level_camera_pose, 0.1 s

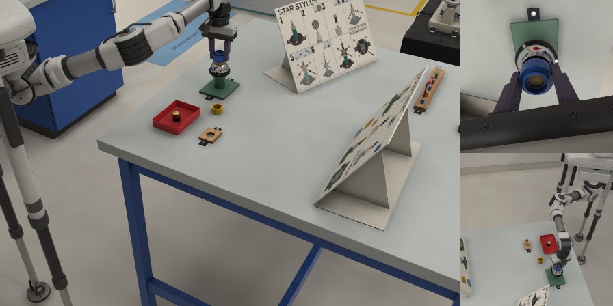R -30 846 1609, 0 100 0, -93 0 36, 42. Base. Camera 978, 0 62 79, 100 -1 0
R492711652500600500407500536042 B500500500

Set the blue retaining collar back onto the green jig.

R492712652500600500407500536057
